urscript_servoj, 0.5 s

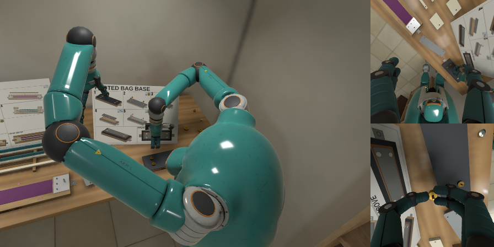R joints 78 67 -73 130 -99 81 139, 344 -180 877, 0 0 -100, -53 85 1, 7, tips 0 -14 129, 12 10 131, -12 10 131. L joints 119 37 -66 70 -73 108 -26, 487 25 1181, 0 0 -100, 0 -100 0, 126, tips 0 75 145, 12 -74 147, -12 -74 147. Torso joints 470. Base. Camera 23 502 1700, 20 -72 -66, -92 -38 14
servoj([1.3618, 1.1649, -1.2819, 2.2698, -1.7355, 1.4216, 2.4277]) # right
rq_move(241) # right
set_thumb([0.000, -0.014, 0.129]) # right
set_index([0.012, 0.010, 0.131]) # right
set_middle([-0.012, 0.010, 0.131]) # right
servoj([2.0806, 0.6404, -1.1532, 1.2281, -1.2826, 1.8916, -0.4496]) # left
rq_move(0) # left
set_thumb([0.000, 0.075, 0.145]) # left
set_index([0.012, -0.074, 0.147]) # left
set_middle([-0.012, -0.074, 0.147]) # left
set_torso([0.470])
set_base([0.000, 0.000, 0.0000])

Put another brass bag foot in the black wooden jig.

servoj([1.3640, 1.1581, -1.2826, 2.2615, -1.7333, 1.4239, 2.4255]) # right
rq_move(255) # right
set_thumb([0.000, -0.012, 0.128]) # right
set_index([0.012, 0.008, 0.130]) # right
set_middle([-0.012, 0.008, 0.130]) # right
servoj([2.0773, 0.6415, -1.1543, 1.2214, -1.2845, 1.8911, -0.4586]) # left
set_base([-0.063, -0.026, -0.1823])
